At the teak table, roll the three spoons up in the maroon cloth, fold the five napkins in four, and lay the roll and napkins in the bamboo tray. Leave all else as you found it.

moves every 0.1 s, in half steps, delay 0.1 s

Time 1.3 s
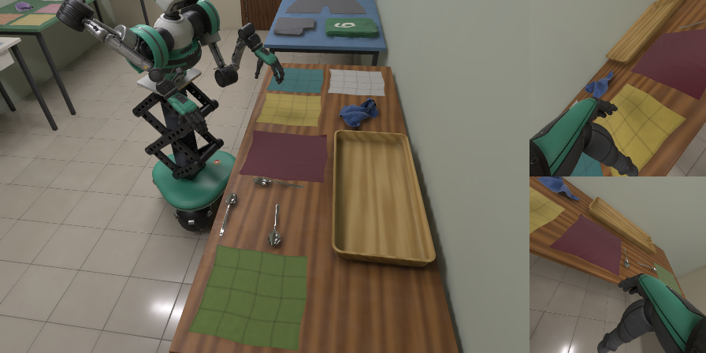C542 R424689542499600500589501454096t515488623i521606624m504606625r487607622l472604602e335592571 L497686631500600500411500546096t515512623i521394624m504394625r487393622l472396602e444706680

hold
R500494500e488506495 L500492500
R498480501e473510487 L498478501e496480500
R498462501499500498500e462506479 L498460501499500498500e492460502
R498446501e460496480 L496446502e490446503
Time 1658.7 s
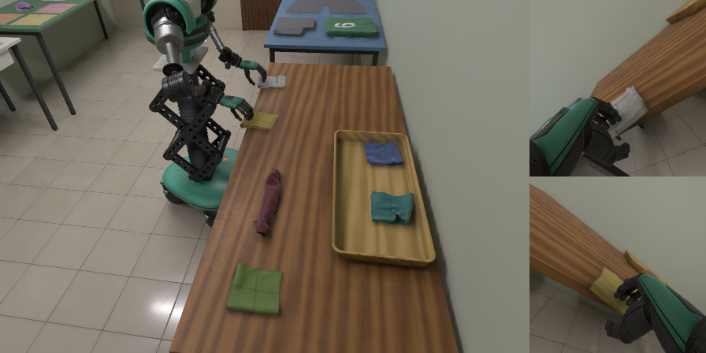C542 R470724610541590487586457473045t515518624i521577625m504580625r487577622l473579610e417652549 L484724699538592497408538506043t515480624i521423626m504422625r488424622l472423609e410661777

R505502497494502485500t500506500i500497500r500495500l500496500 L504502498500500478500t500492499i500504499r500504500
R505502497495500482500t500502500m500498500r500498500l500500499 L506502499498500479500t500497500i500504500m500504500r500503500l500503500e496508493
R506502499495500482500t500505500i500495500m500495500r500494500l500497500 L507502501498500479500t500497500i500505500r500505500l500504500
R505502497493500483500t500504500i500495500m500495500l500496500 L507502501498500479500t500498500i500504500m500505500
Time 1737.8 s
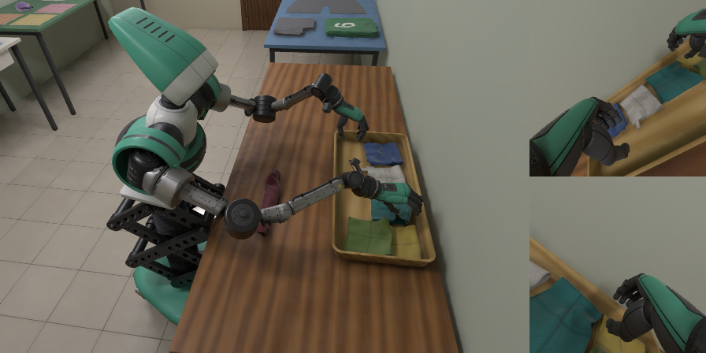C542 R601704440546589496588454493036t515522624i521572625m504572625r487573622l473575610e479678409 L571687512507600499401507514039t515480624i521426625m504426625r488425622l472423609e494688566

hold
hold
Rt505502501i500504501m500501500
Rt529515498i501521500m500513503r500505501l500501500
Rt548536486i503543492m500539502r499525501l497510499
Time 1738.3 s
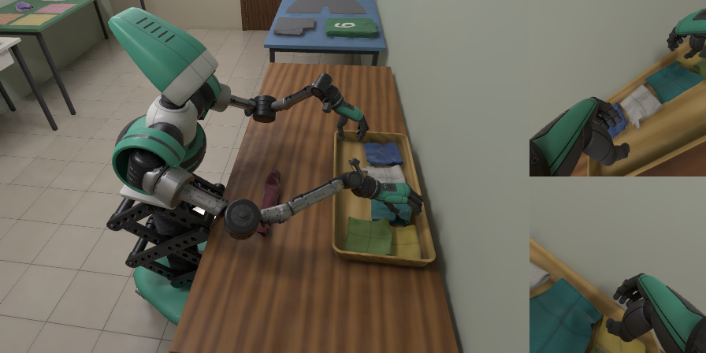C542 R601704439547588496588453493036t516522624i521573625m504573625r487573622l473575610e479678409 L571687512507600499401507514039t515480624i521426625m504426625r488425622l472423609e494688566

Rt548555468i505559478m500558492r497546495l492525494
Rt521563456i504546476m500561479r496558481l489538483
Rt495551461i503526482m500538480r497546476l491537477
Rt486529478l495523483
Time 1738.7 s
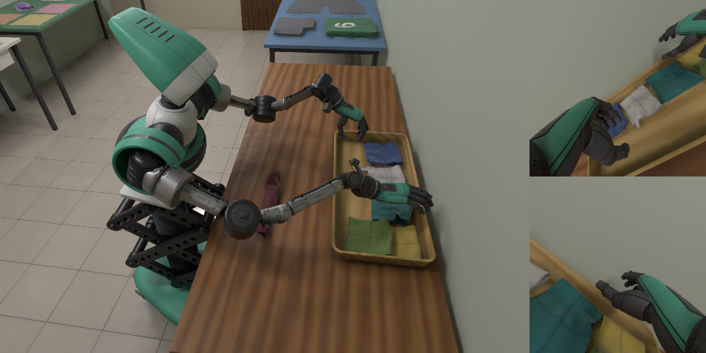C542 R601704439547588496588453493042t572573597i525632609m504630620r484618618l465599604e479678409 L571687512507600499401507514039t515480624i521426625m504426625r488425622l472423609e494688566

Rt493510492i499499501m500502498l499509492
Rt498494505i493477518m500479513r500494505l500499500
Rt494479512i490445527m500432514r502456521l502478514
Rt482465512i493421520m501404482r505412504l510438511
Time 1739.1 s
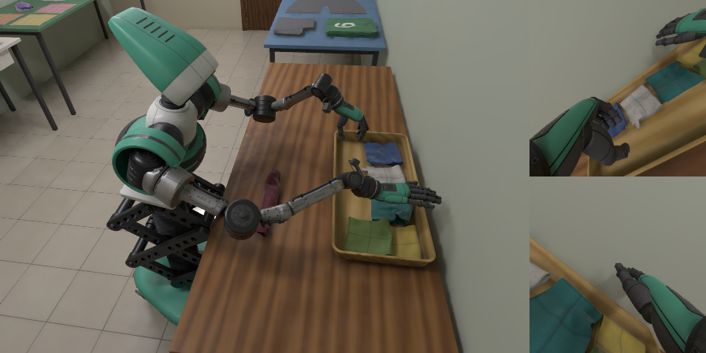C542 R601704439547588496588453493023t560600577i524635606m504642612r483641601l461621588e479678409 L571687512507600499401507514039t515480624i521426625m504426625r488425622l472423609e494688566

Rt470456502i497431507m502422454r506410466l515423483
Rt472463495i501459497m501463454r505442450l513442459
Rt479475494i501486497l509477464
Rt491490496i500496499m501499494l504497485
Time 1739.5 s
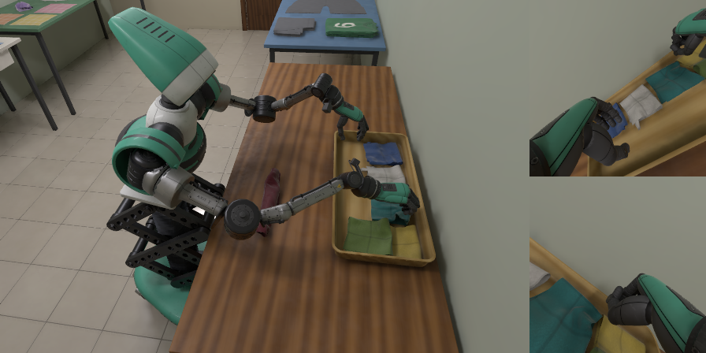C542 R601704439547588496588453493000t533557585i517553626m505544582r489542582l474541579e479678409 L571687512507600499401507514039t515480624i521426625m504426625r488425622l472423609e494688566

Rt495497497i500497499m501500497r501500494l501500495
R503502501t498498498r500501495l500500496
R505504502
R509510504
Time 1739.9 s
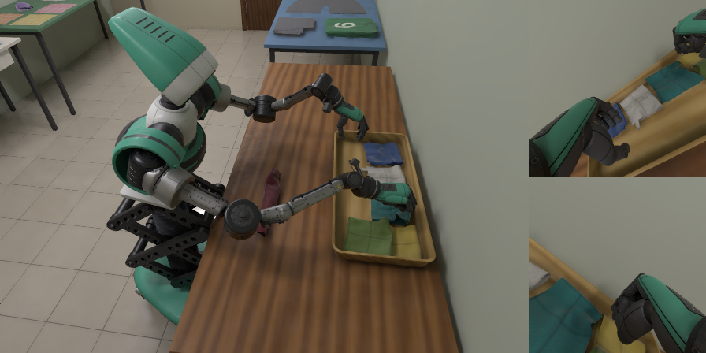C542 R601704439547588496588453493000t522546581i517548625m506543575r490540567l478538561e479678409 L571687512507600499401507514039t515480624i521426625m504426625r488425622l472423609e494688566

R512518510
R515524512
R517526511
R516526510
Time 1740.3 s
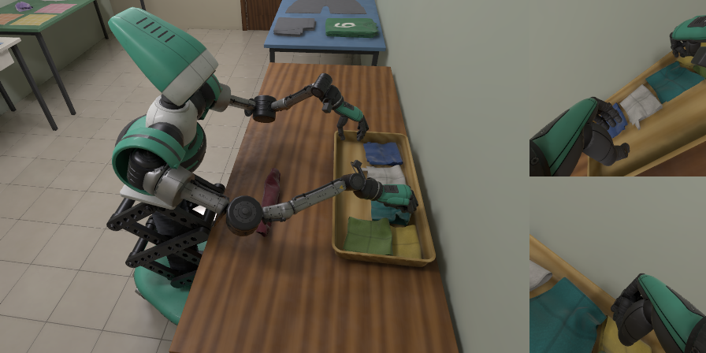C542 R604708441547588497588453493000t521544580i517548624m506543574r490540566l478538560e480678413 L571687512507600499401507514039t515480624i521426625m504426625r488425622l472423609e494688566

R513524507
R508524503
R505520502
R502520499
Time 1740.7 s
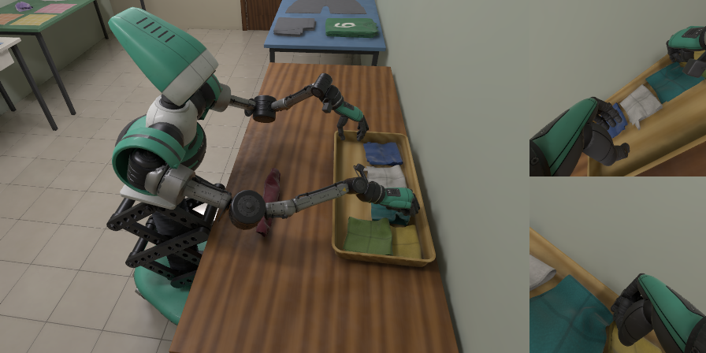C542 R606713442547588497588453493000t521544580i517548624m506543574r490540566l478538560e482679418 L571687512507600499401507514039t515480624i521426625m504426625r488425622l472423609e494688566

R503520501
R502520499
R502518499
R502516499
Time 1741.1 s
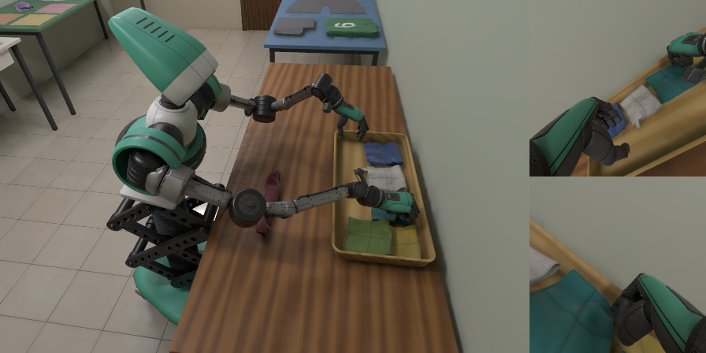C542 R607718442547588496588453493000t521544580i517548624m506543574r490540566l478538560e482680421 L571687512507600499401507514039t515480624i521426625m504426625r488425622l472423609e494688566

R501516502
R501512502
R500508500
hold
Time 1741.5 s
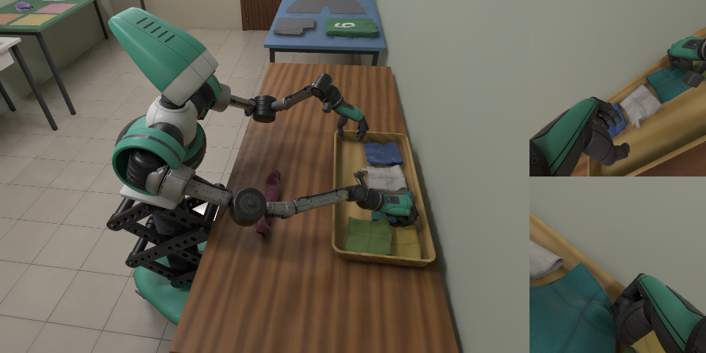C542 R607721442547588496588453493000t521544580i517548625m506543574r490540566l478538560e482680422 L571687512507600499401507514039t515480624i521426625m504426625r488425622l472423609e494688566

hold
R500500500
hold
hold
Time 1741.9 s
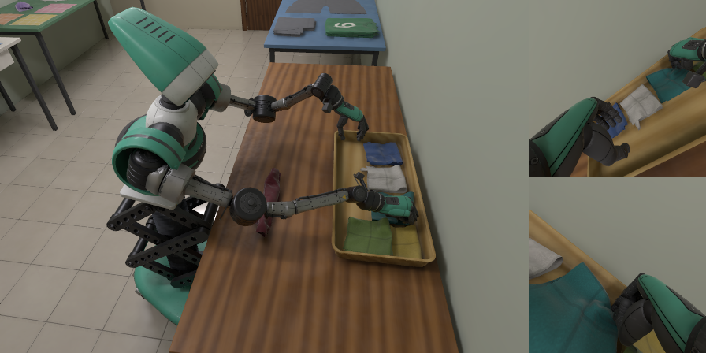C542 R607721442547588496588453493000t521544580i517548624m506543574r490540566l478538560e482680423 L571687512507600499401507514039t515480624i521426625m504426625r488425622l472423609e494688566

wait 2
R500500500
R500502500
Ri500499500
hold
R502500499
R504502500
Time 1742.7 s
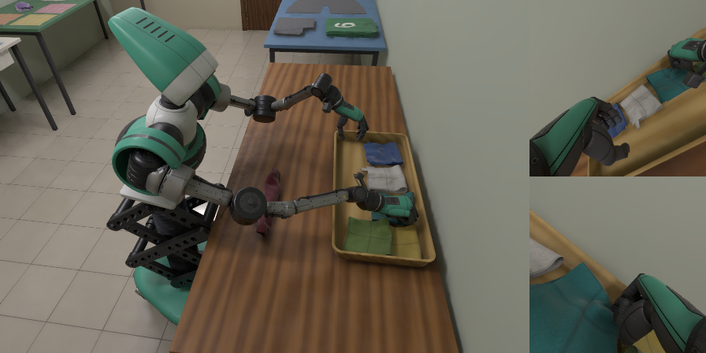C542 R608721442547588496588453493000t521544580i517548624m506543574r490540566l478538560e482680423 L571687512507600499401507514039t515480624i521426625m504426625r488425622l472423609e494688566

R506500499
R508500498i500501500
R510500497
R510500497
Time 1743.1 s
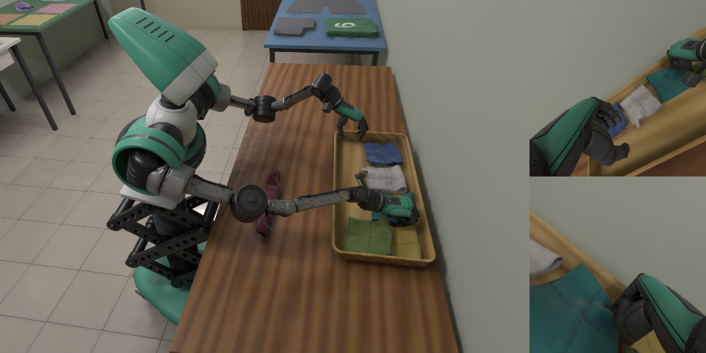C542 R609722442547588496588453493000t521544580i517547624m506543574r490540566l478538560e483679425 L571687512507600499401507514039t515480624i521426625m504426625r488425622l472423609e494688566

R508500498i499502500
R505500497
R504500500i499503501
R502496499
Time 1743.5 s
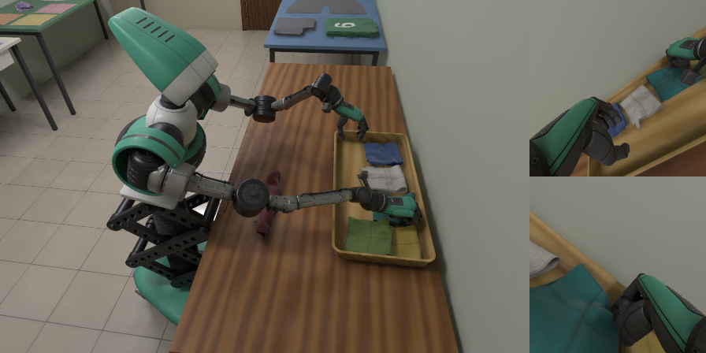C542 R610722442547588497588453493000t521544580i518545624m506543574r490540566l478538560e484677428 L571686512507600499401507514039t515480624i521426625m504426625r488425622l472423609e494688566

R499490498
R495482496i499503501
R494474497i500501500
R492466497e496494466
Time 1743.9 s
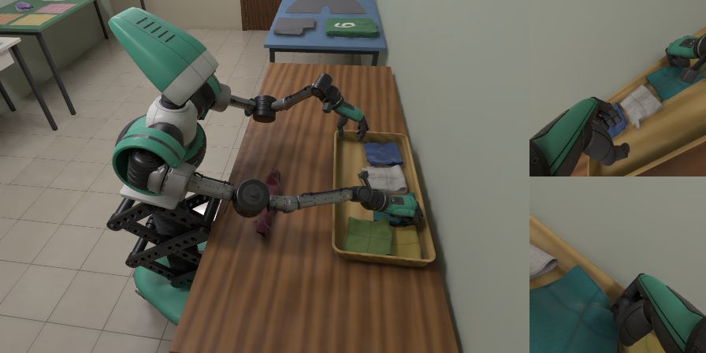C542 R610720441547588496588453493000t521544580i517547624m506543574r490540566l478538560e484677427 L571687512507600499401507514039t515480624i521426625m504426625r488425622l472423609e494688566

R492464497
R492462497i500499500
R491464496i500500501
R491464496
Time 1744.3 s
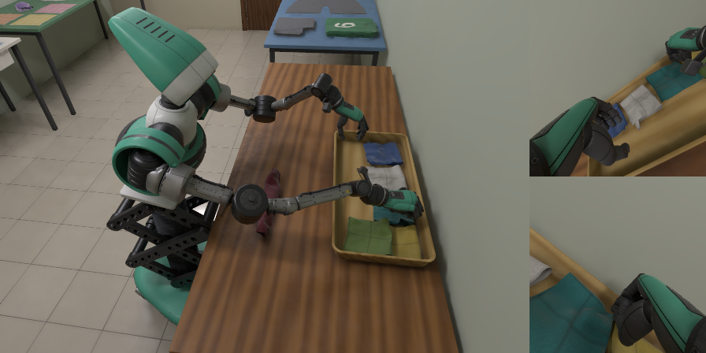C542 R609713441547588496588453493000t521544580i517548624m506543574r490540566l478538560e483676421 L571687512507600499401507514039t515480624i521426625m504426625r488425622l472423609e494688566

R492468497
R496476500
R496484497
hold
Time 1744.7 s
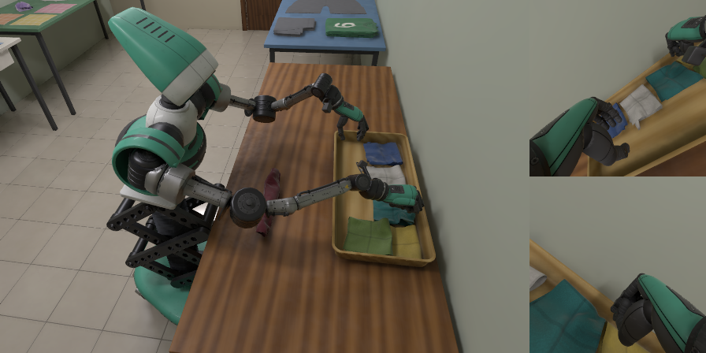C542 R607707440547588496588453493000t521544580i518547624m506543574r490540566l478538560e483675417 L571687512507600499401507514039t515480624i521426625m504426625r488425622l472423609e494688566

hold
hold
R498500505
R495500512499500503500
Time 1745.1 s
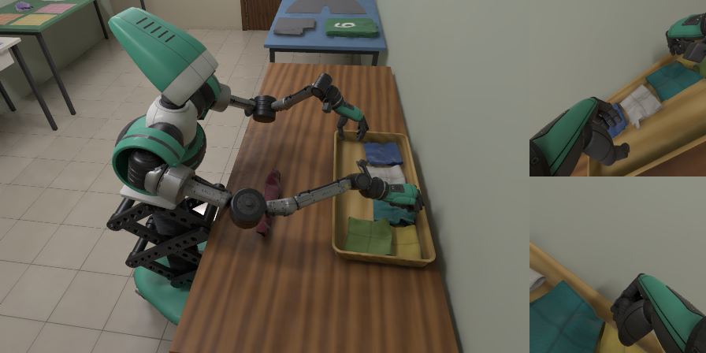C542 R607706440547588496588453493000t521544580i518547624m506543574r490540566l478538560e482675416 L571687512507600499401507514039t515480624i521426625m504426625r488425622l472423609e494688566

R489502522500500504500
R484504531500500504500
R481508537501500506500
R478510543502500508500
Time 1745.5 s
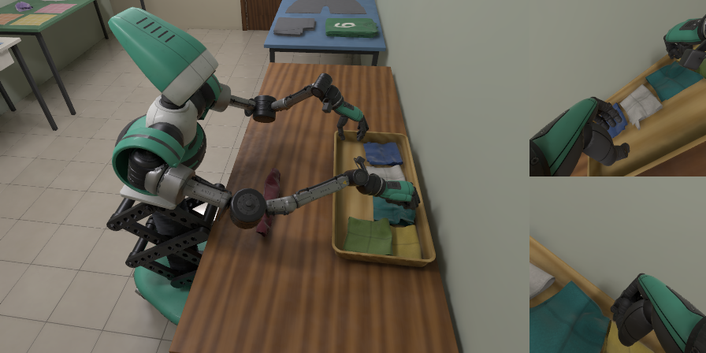C542 R605707445545589496589455493000t521544580i518547624m506543574r490540566l478538560e482676417 L571687512507600499401507514039t515480624i521426625m504426625r488425622l472423609e494688566

R475512547500500509500
R474512550500500509500
R477512551500500509500e503502514
R478512548502500508500e504500512
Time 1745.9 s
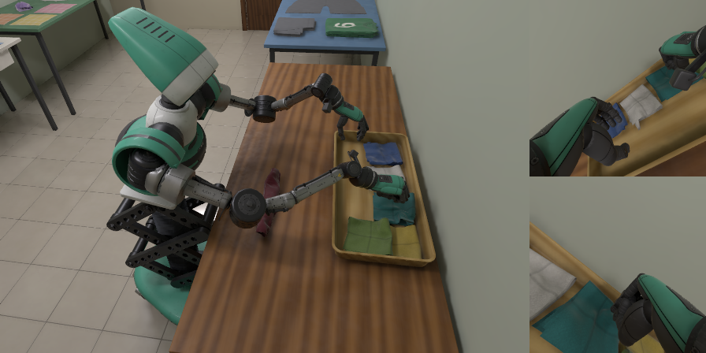C542 R600710454539592497592461492000t521544580i518547624m506543574r490540566l478538560e482678418 L571687512507600499401507514039t515480624i521426625m504426625r488425622l472423609e494688566

R478514545501500506500
R480514540501500506500
R484514531
R488514524499500503500
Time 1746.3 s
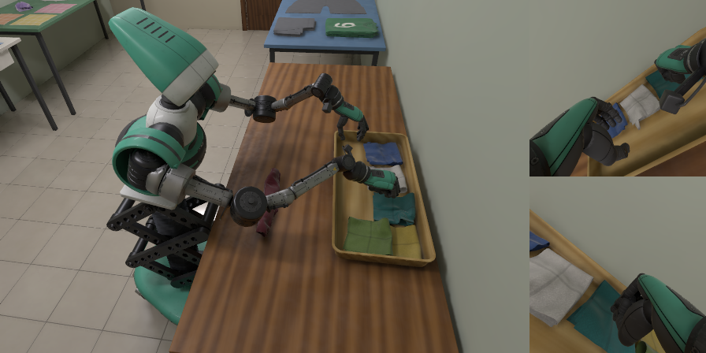C542 R596713463535594498593465492000t521544580i518547624m506543574r490540566l478538560e483678421 L571687512507600499401507514039t515480624i521426625m504426625r488425622l472423609e494688566

R492518515499500503500
R495520512
R497520506
R497520506
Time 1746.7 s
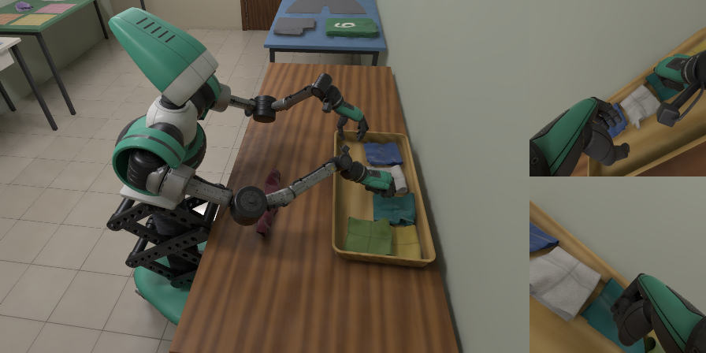C542 R594716466534594497594466492000t521544580i518547624m506543574r490540566l478538560e483680423 L571687512507600499401507514039t515480624i521426625m504426625r488425622l472423609e494688566

R498520505
R498520505
R497516504
R498512501
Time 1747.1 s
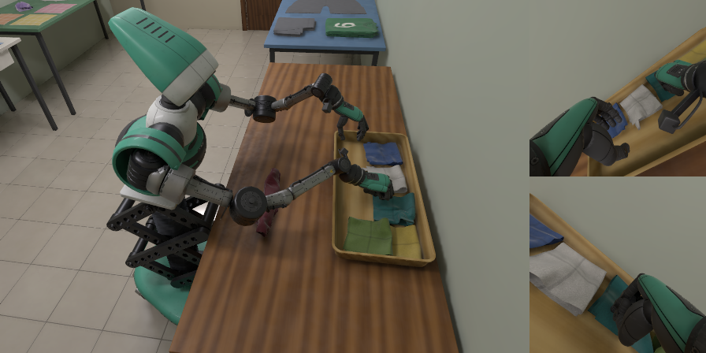C542 R594721467534594497594466492000t521544580i518547624m506543574r490540566l478538560e482681424 L571687512507600499401507514039t515480624i521426625m504426625r488425622l472423609e494688566

hold
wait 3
R500502500i499502501
R498502501
hold
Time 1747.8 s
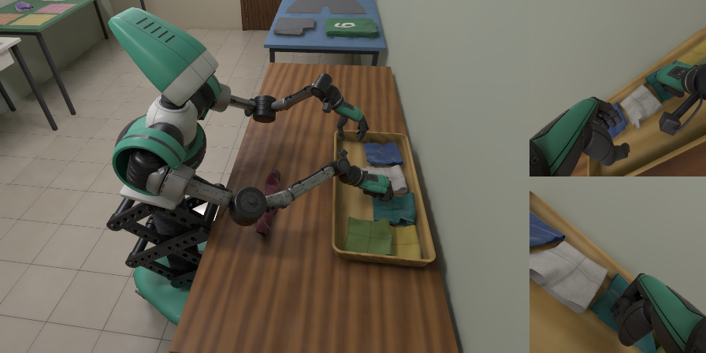C542 R594722467534594497594466492000t521544580i517547624m506543574r490540566l478538560e482682425 L571687512507600499401507514039t515480624i521426625m504426625r488425622l472423609e494688566

R496502500
R494502501
R491502500
R489502501
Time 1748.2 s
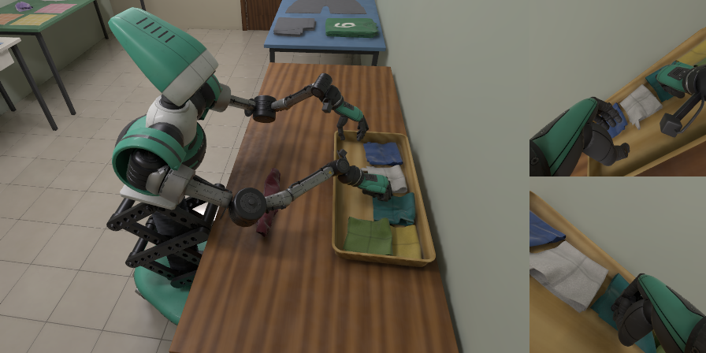C542 R593722467534594497594466492000t521544580i517550625m506543574r490540566l478538560e482683424 L571687512507600499401507514039t515480624i521426625m504426625r488425622l472423609e494688566

R488502502i500498499
R490502503i500497499
R490502503
R491502500i500497499
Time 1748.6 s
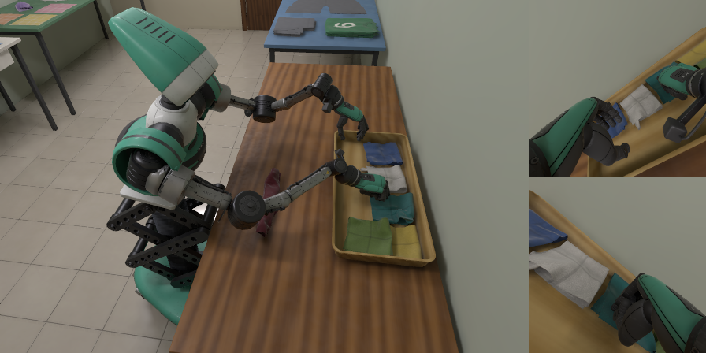C542 R591722468534594497594466492000t521544580i517549625m506543574r490540566l478538560e481684423 L571687512507600499401507514039t515480624i521426625m504426625r488425622l472423609e494688566

hold
R496502500
hold
Ri500498499
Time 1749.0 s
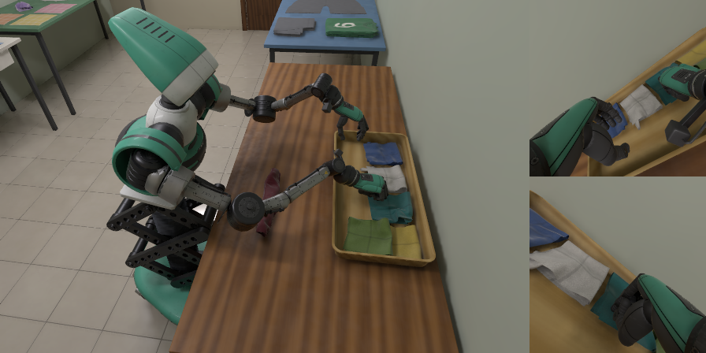C542 R590722468534594497594466492000t521544580i517548625m506543574r490540566l478538560e481684422 L571686512507600499401507514039t515480624i521426625m504426625r488425622l472423609e494688566

hold
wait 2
R499492498i500498499 L497498499t500501500m500499500r500499500l500499500
R496480497 L496498500t500502500i500499500m500498500l500498500
R497462495i500497499 L493500499
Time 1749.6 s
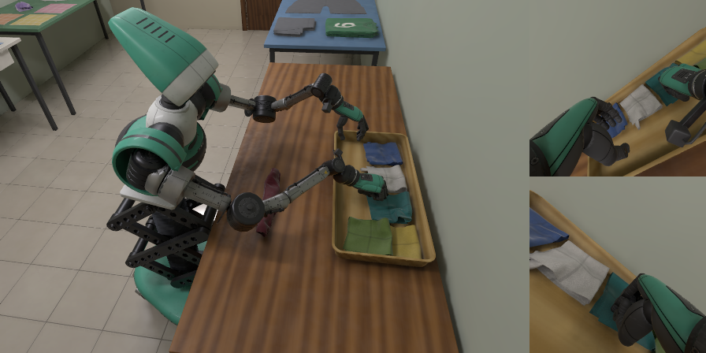C542 R589721467534594497594466492000t521544580i517547624m506543574r490540566l478538560e480684421 L570686512507600499401507514040t514480624i521426625m504426625r488425622l472423610e494688566

R496450493501500502500i500501501e505476484 L490500498501500502500i500498500r500499500
R493442490 L487500496501502502500t501501500
R492442489500500504500i500502501 L484498495501502502500t501502500m500499500r500498500l500499500
R491450487 L482500496r500499500
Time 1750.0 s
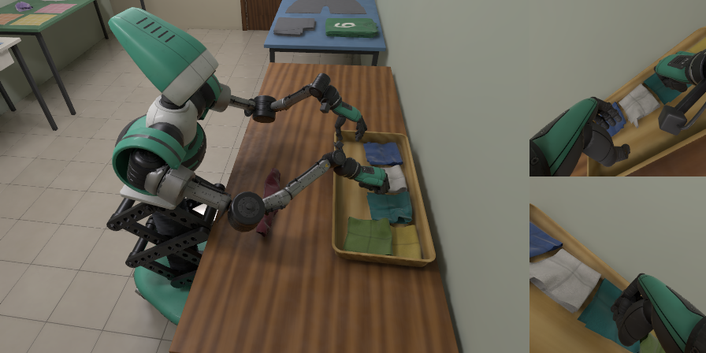C542 R588711466533594498594467492000t521544580i517547624m506543574r490540566l478538560e481681418 L568686511506600499401506515043t515482624i521424625m504424625r488424622l472422610e494688566

R490456485500500504500 L483500498501500502500t500502500i500499500m500498500r500498500l500498500
R484470483500500504500 L480500497
R477478483500500504500 L477500494501502502500t500502500i500498500m500498500r500498500l500498500
R467484479501500506500 L471502492
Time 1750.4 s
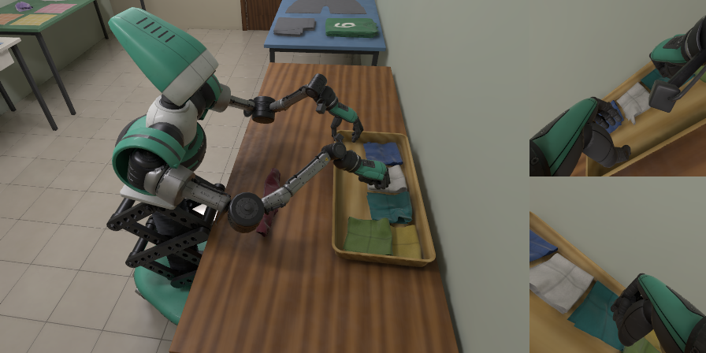C542 R586704463530595497595470492000t521544580i518548625m506543574r490540566l478538560e481678415 L565687510505600499401505515047t515484624i521423625m504422625r488422622l472420610e493689567

R456484476502500508500 L467504493t500502500i500498500m500498500r500498500l500498500
R442484472500500509500 L460504492499502503500
R434486469500500509500e473500444 L457506491t500502500i500498500m500498500r500498500l500498500
R426486466501500511500e469498442 L453506488501502502500
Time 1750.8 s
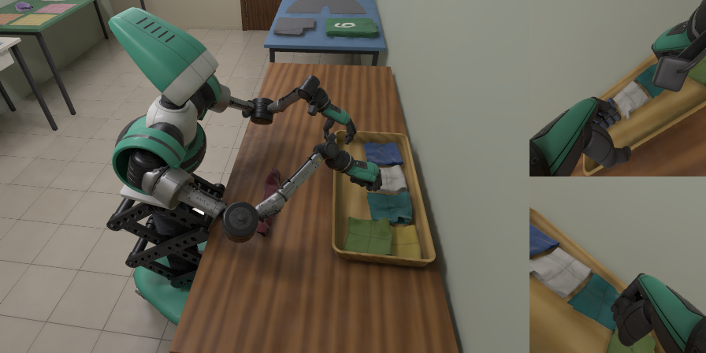C542 R576700458526597498596474492000t521544580i518548625m506543574r490540566l478538560e478679407 L558687509504600499401504516050t515486624i521421625m504420625r487420622l472418610e491691568

R420488463502500512500e465498442 L449508488501502502500t500502500i500498500r500498500l500498500
R415488463502500512500 L449506488m500499500
R411488463499500512500 L447510489501502502500t500502500i500498500m500498500r500498500
R408488462499500512500 L446510488501502502500l501499500
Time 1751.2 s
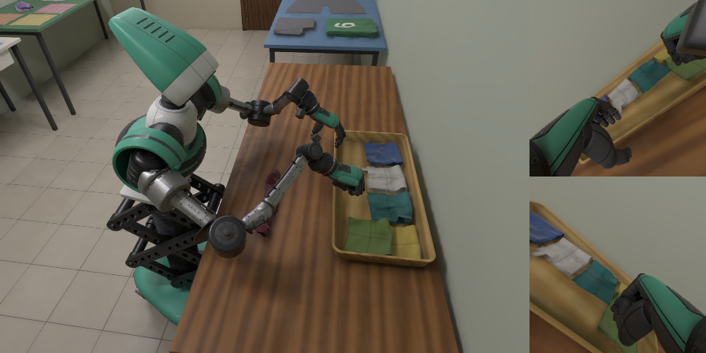C542 R560698451519598499598481492000t521544580i518548625m506543574r490540566l478538560e471679395 L548689506504600499402504517054t515488624i521419625m504419625r487418622l472416610e489695569

R406490463502500512500 L446510488t500502500i500498500m500498500r500498500l501498500
R408492462502500512500 L448508487499502503500
R411492463502500512500e447486451 L448508487t500502500i500498500m500498500r500498500
R414492466500500513500e448482453 L451508487501502502500l500499500e495500512
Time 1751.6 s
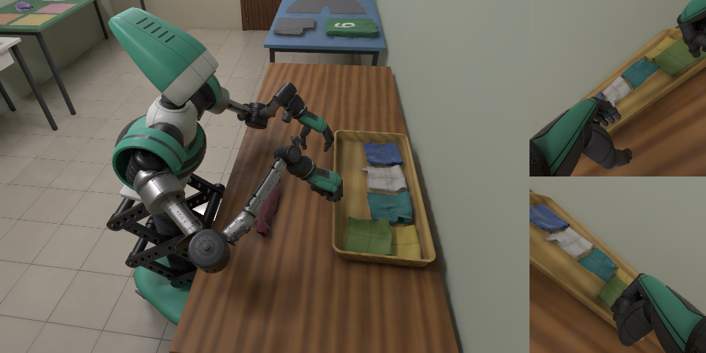C542 R541696443513599499599487492000t521544580i518548625m506543574r490540566l478538560e461679384 L537691504503600499402503518058t515489624i521417625m504417625r487416622l473414610e486698569

R418494468502500512500 L453508488501502502500t500502500i500498500m500498500r500498500e499488521
R425496474501500511500 L460506492l500499500e504480525
R434494473500500509500 L464506492t500502500i500498500m500498500r500498500l500498500e503482523
R443496478500500509500 L469506493501502502500e503484519
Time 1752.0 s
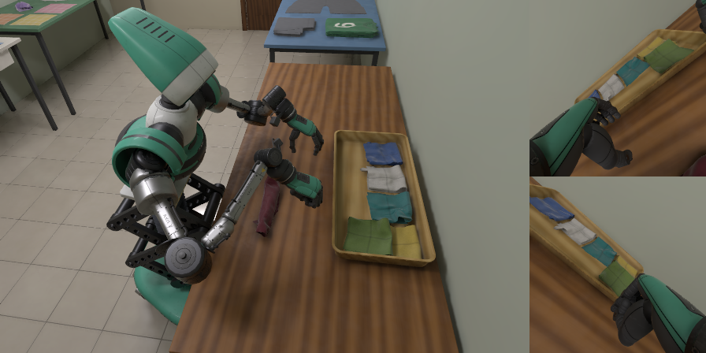C542 R525695437506600500599494492000t521544580i518548625m506543574r490540566l478538560e450675375 L528693502502600500402502519061t515491624i521415625m504415625r487414622l473412610e485696572

R455496483501500506500 L474504493t500502500i500498500m500498500r500498500e502488512
R468498487500500504500 L482502496l500499500e504488512
R480498492500500504500 L489502497e503488510
R489500497 Le504492507
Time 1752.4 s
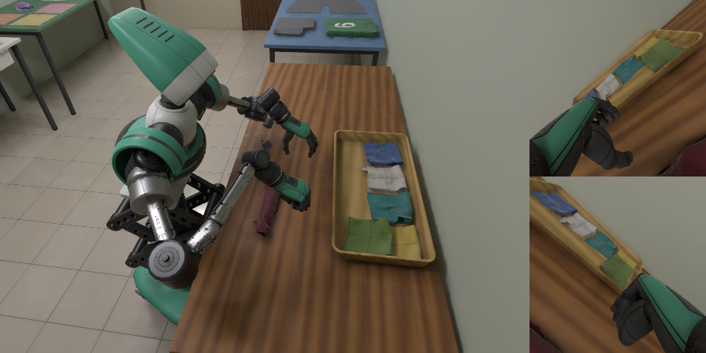C542 R516694434503600500600497492000t521544580i518548625m506543574r490540566l478538560e442672371 L523694501502600500402502520065t515493624i521413625m504413625r487412622l473411609e486694576

R497498499
hold
hold
hold
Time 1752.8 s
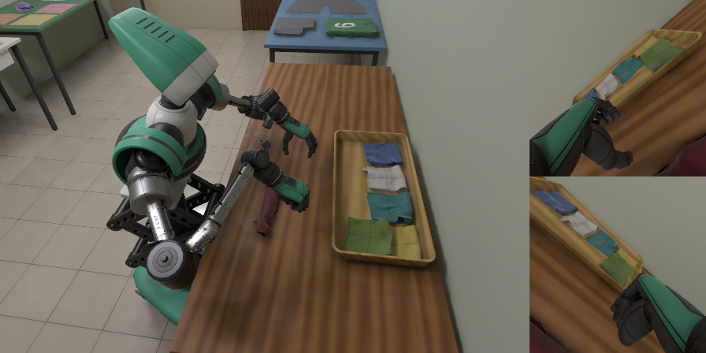C542 R516694434501600500600499492000t521544580i518548625m506543574r490540566l478538560e442672370 L523694500502600500402502520065t515493624i521413625m504413625r487412622l472410609e487692576

hold
hold
L499500503
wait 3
Rt500500502i499503501m500500501
Rt499498518i498517504m499501511r500499505l500500501
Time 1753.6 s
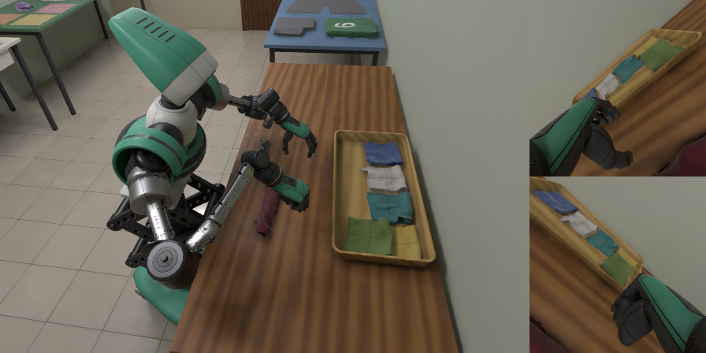C542 R516694434501600500600499492000t521544580i518548625m506543574r490540566l478538560e442672370 L523694501502600500402501520065t515493624i521413625m504413625r487412622l472410609e486693577

Rt496481538i500534504m498509531r500500525l501498514
Rt495458541i502544501m498538547r498527550l499511539
Rt495448525i503539497m498559538r498554551l495543547
Rt497462508i504528496m499553519r498564530l493565528
